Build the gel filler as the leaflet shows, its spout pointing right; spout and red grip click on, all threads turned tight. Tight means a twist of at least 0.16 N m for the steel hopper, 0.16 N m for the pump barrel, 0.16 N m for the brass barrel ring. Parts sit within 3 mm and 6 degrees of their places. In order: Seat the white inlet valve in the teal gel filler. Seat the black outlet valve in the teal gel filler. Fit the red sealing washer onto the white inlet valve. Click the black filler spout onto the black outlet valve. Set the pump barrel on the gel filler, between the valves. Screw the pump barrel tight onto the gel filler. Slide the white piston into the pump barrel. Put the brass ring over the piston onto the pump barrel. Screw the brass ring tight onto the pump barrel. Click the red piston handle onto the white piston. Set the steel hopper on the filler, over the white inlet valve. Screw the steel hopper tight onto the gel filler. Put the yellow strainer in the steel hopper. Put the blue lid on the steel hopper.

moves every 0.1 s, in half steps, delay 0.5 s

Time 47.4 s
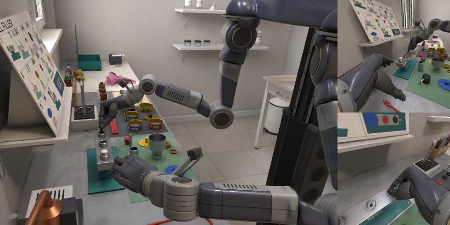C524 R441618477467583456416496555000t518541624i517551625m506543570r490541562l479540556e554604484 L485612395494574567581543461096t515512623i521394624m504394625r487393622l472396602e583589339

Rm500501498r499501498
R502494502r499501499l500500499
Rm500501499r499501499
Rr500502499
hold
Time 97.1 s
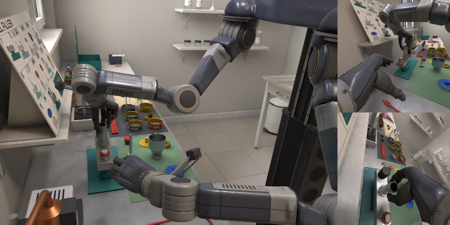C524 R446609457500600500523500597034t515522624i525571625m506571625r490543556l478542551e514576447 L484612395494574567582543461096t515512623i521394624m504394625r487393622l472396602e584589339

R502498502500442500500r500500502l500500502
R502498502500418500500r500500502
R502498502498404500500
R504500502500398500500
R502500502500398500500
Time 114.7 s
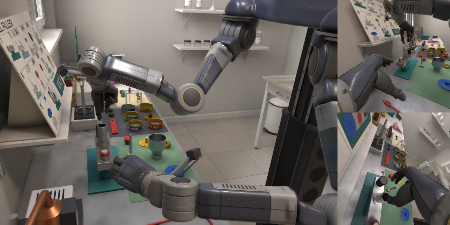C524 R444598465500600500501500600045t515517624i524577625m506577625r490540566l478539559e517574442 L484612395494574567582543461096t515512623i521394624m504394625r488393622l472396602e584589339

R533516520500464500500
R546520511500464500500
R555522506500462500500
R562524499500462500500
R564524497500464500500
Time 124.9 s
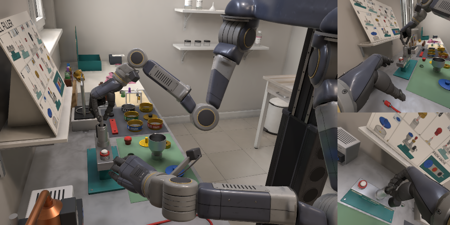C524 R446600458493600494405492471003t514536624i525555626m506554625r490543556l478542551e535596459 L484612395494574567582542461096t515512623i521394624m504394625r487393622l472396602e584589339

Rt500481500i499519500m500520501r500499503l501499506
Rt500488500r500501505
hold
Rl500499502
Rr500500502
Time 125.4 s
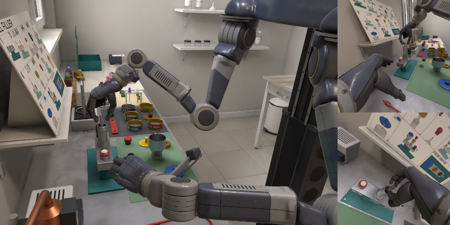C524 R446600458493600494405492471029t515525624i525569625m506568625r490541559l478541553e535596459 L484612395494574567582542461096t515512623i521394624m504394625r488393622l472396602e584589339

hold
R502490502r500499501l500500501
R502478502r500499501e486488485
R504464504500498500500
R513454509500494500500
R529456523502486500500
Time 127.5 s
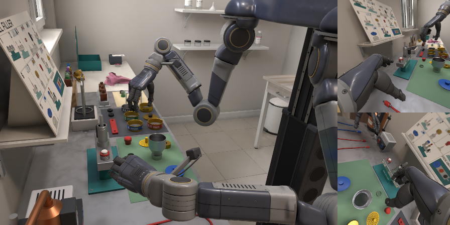C524 R480599484499600499436498423060t515509624i524584626m506584626r490540566l478539560e541602484 L484612395494574567582542461096t515512623i521394624m504394625r487393622l472396602e584589339

R545542545500498500500e543504489
R550554551e541504473
R550568549
R541580542
R530584531
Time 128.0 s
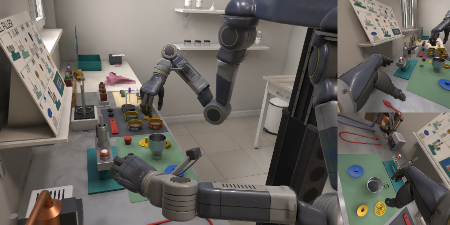C524 R492609495500600500445500416060t515509624i524584626m506584626r490540566l478539560e556604492 L484612395494574567582542461096t515512623i521394624m504394625r487393622l472396602e584589339

R516578516
R507564507
R502546502
R502526500
R502510500
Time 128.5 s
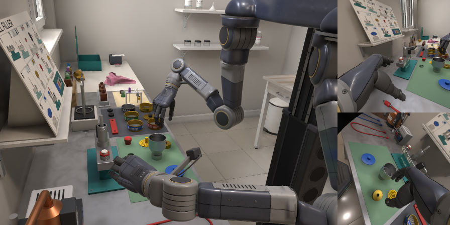C524 R502626506499600499445499416060t515509624i524584626m506584626r490540566l478539560e562604483 L484612395494574567582542461096t515512623i521394624m504394625r487393622l472396602e584589339

hold
hold
R500514500
R500530500
R500540500502498500500
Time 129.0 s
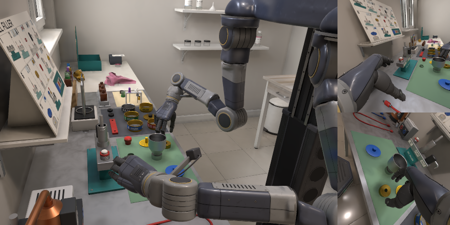C524 R503639507500600500445500416060t515509624i524584626m506584626r490540566l478539560e564604477 L484612395494574567582542461096t515512623i521394624m504394625r487393622l472396602e584589339

R500544500
R502538500
R502528500
R502514500
hold
hold
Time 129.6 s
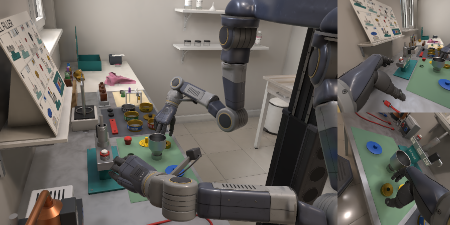C524 R503646507500600501446500416060t515509624i524584626m506584626r490540566l478539560e564604476 L484612395494574567582542461096t515512623i521394624m504394625r487393622l472396602e584589339

Rt500505500i500496500m500496500
Ri500495500m500495500
Rt500505500i500495500m500495500
Rt500504500i500495500m500495500
Rt500504500i500495500m500495500
Rt500504500i500495500m500494500
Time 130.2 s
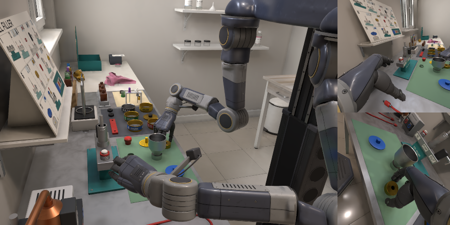C524 R503652507500600501446501416060t515509624i524584626m506584626r490540566l478539560e565604476 L484612395494574567582542461096t515512623i521394624m504394625r488393622l472396602e584589339

Rt500504500i500494500m500494500
Rt500504500i500494500m500494500
Rt500499500i500497500m500499500
Rt501511498i499495499m500495498r500500499l501500499
Rt502524495i498490498m500490496r500500497l501500497
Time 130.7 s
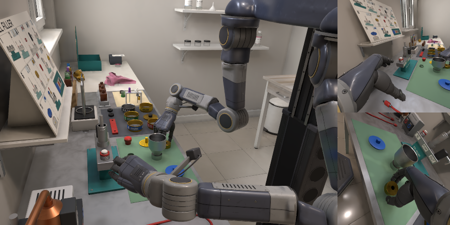C524 R503652507500600501446501416045t515516624i524576626m506576626r490540566l478539560e565604476 L484612395494574567582542461096t515512623i521394624m504394625r487393622l472396602e584589339

Rt503533491i498486496m500486495
R502498500m500486495r500500497l501500497
R502484500t503532490i498483495m500484494r500500497l501500497
R502468500
R500448502r500500497l500500498
R500432500r500500497l500500498
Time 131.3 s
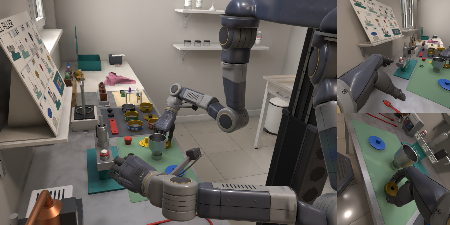C524 R503652507500600501446501416038t515519624i524572626m506571625r490540565l479539559e565604476 L484612395494574567582542461096t515512623i521394624m504394625r487393622l472396602e584589339

R500432498
R496438496498498500500r499501498l500501498
R481444490498492500500
R462446484500484500500
R446448482500476500500r500501499l500501499
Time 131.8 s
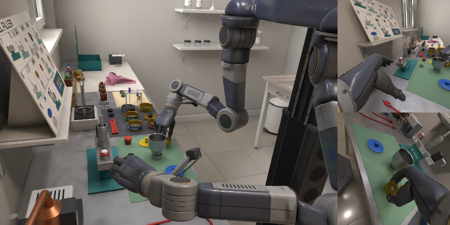C524 R503645507500600501446501416036t515520624i524571625m506571625r491540560l480539555e564604476 L484612395494574567582542461096t515512623i521394624m504394625r487393622l472396602e584589339

R436450485500468500500
R430452488500464500500
R428454488498464500500r500501499l500501499e428470597
R426454488498464500500e424458593
R428454486500464502500e424444591
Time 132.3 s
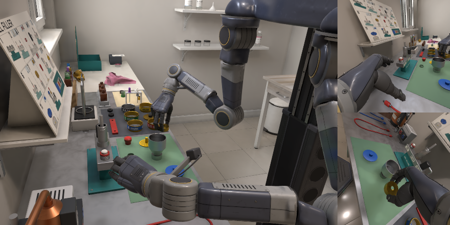C524 R498628504500600501451500413036t515520624i524571625m506571625r490541558l479540552e562604485 L484612395494574567582543461096t515512623i521394624m504394625r487393622l472396602e584589339

R433454481500464502500e425436581
R441456478498464500500e425430565
R450456471498464500500e427428549
R458456465500464502500e430428536
R467458457500464502500e434430524
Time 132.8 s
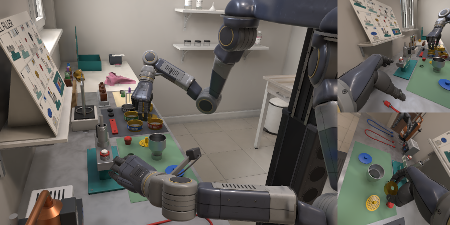C524 R478615501501600500483500401036t515520624i524571625m506571625r490542556l478542551e544598511 L484612395494574567582542461096t515512623i521394624m504394625r488393622l472396602e584589339

R474458453500464502500e437430513
R482460446498464502500e440432505
R487462441498464500500e441434495
R491462441500464500500e442434484
R491464439500464500500e443432476
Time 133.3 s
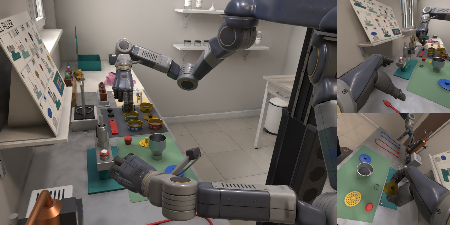C524 R462603493501600500518500402036t515520624i524571625m506571625r490542556l478542551e523578528 L484612395494574567582542461096t515512623i521394624m504394625r487393622l472396602e584589339

R487468437500464500500e442428464
R483470440500464500500e444440448
R476474444498466500500e448458431
R470484449498468500500e451464421
R467500457500474502500
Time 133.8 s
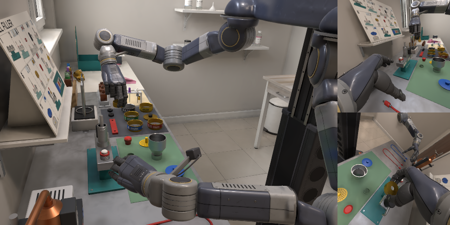C524 R457593478500600500551500414036t515520624i524571625m506571625r490542556l478542551e507560528 L484612395494574567582542461096t515512623i521394624m504394625r487393622l472396602e584589339

R468516467500480502500
R482524480500488500500
R493524493
R500514500500498502500
hold
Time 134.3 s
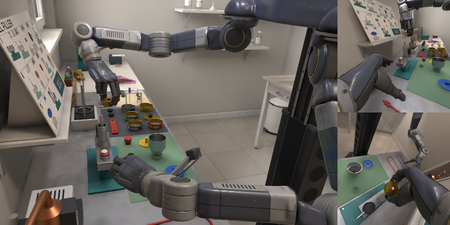C524 R450586462501600500577499436036t515520624i524571625m506571625r490542556l478542551e492545513 L484612395494574567582542461096t515512623i521394624m504394625r487393622l472396602e584589339

hold
hold
hold
hold
hold
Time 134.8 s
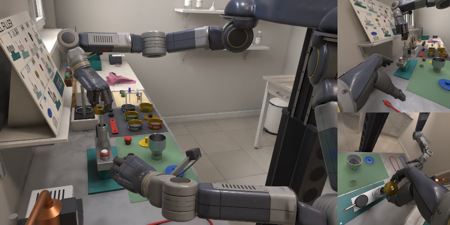C524 R445591457500600500583500444036t515520624i524571625m506571625r490542556l478542551e488543502 L484612395494574567582542461096t515512623i521394624m504394625r487393622l472396602e584589339

R506498499
hold
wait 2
R504510502
R506522501
R506526501
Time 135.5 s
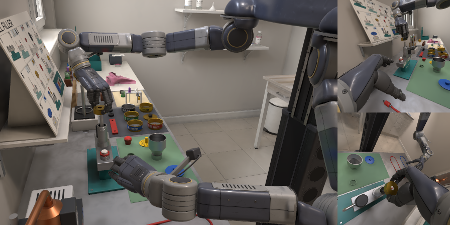C524 R445591457500600500583500444036t515520624i524571625m506571625r490542556l478542551e488543502 L484612395494574567582542461096t515512623i521394624m504394625r487393622l472396602e584589339

R504524500
R502518500
R502512500
R504506502
hold
hold
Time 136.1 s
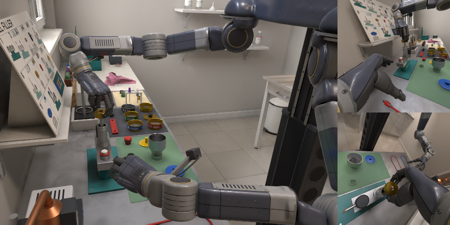C524 R446595457500600500583500444036t515520624i524571625m506571625r490542556l478542551e489546503 L484612395494574567582542461096t515512623i521394624m504394625r487393622l472396602e584589339

hold
R502510500
R502522502m500485495r500501500
R504524502
R504518502
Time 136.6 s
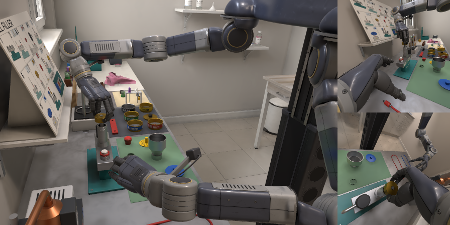C524 R446599457500600500583500444036t515520624i524571625m506571625r490542556l478542551e489547502 L484612395494574567582542461096t515512623i521394624m504394625r487393622l472396602e584589339

R502516502
R502514502500504500500
R504508500500526500500e508510521
R502504502500552500500e522518552
R502504502500576500500
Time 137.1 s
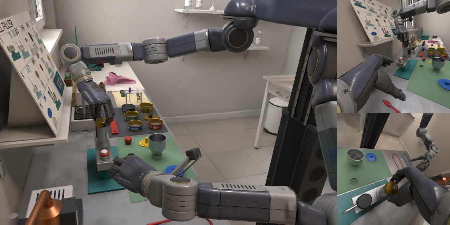C524 R446603457500600500583500444036t515520624i524571625m506571625r490543556l478542551e489549502 L484612395494574567582542461096t515512623i521394624m504394625r487393622l472396602e584589339

R502504502500594500500
R502504502500602500500e564546581
R502504502500604500500
R502504502500604500500
R502502502500604500500e560530548
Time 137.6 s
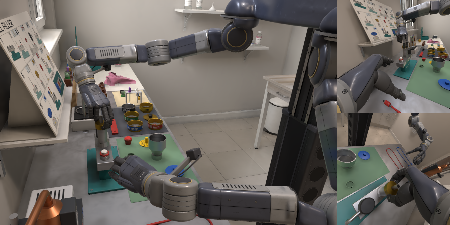C524 R446606458500600501565500424036t514520624i525571625m506572625r490543556l478542551e492552507 L484612395494574567582543461096t515512623i521394624m504394625r487393622l472396602e584589339

R502502502500600500500e551538524
R502502502500594500500
R502502502500594500500
R502502502500594502500
R502502502500596502500
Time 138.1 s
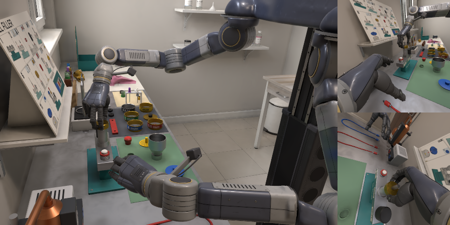C524 R445606458501600501475501403036t514520624i525571625m506572625r490543556l478542551e508564527 L484612395494574567582543461096t515512623i521394624m504394625r488393622l472396602e584589339

R502502502500600500500
R502502502500602500500t505531490
R502500502502604500500e453508427
R502500502502604500500e443490424
R502500500502604500500
